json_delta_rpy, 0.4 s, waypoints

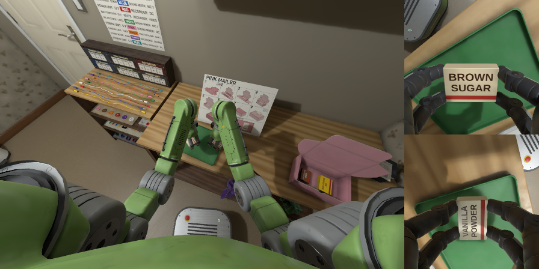R 481 -53 112, 0 0 -100, -79 62 0, 28, tips 18 -21 146, 18 23 146, -18 23 146, -18 -21 146. L 492 97 104, 1 0 -100, 81 59 0, 55, tips 18 34 146, 18 -37 146, -18 -36 146, -18 35 146. Base. Camera 102 5 779, 54 4 -84, 7 -100 0

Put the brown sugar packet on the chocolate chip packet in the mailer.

{"right": {"position": {"x": 0.7, "y": 2.2, "z": -0.3}, "rotation": {"roll": -0.1, "pitch": 0.1, "yaw": -32.7}, "grip": 0.11, "thumb": {"thumb_x": 0.0, "thumb_y": 30.7, "thumb_z": -15.3}, "index": {"index_x": 0.0, "index_y": -43.2, "index_z": -23.7}, "middle": {"middle_x": 0.0, "middle_y": -42.1, "middle_z": -23.7}, "ring": {"ring_x": 0.0, "ring_y": 40.7, "ring_z": -23.1}}, "left": {"position": {"x": -8.4, "y": -1.1, "z": 7.2}, "rotation": {"roll": 0.2, "pitch": 0.3, "yaw": -31.5}, "grip": 0.32, "thumb": {"thumb_x": 0.0, "thumb_y": -31.3, "thumb_z": -11.2}, "index": {"index_x": 0.0, "index_y": 44.9, "index_z": -18.2}, "middle": {"middle_x": 0.0, "middle_y": 44.9, "middle_z": -18.2}, "ring": {"ring_x": 0.0, "ring_y": -44.2, "ring_z": -18.4}}}
